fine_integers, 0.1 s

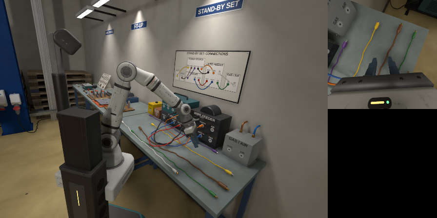R 180 -503 153, -7 -47 -88, -99 16 0, 31. Base. Camera -637 -457 616, 93 19 -31, 23 -97 7
18020,-50315,15341,17725,-20749,4556,3149,0,0,0

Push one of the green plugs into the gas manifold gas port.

13528,-52564,13863,16429,-21515,4180,3149,-2,-1,5
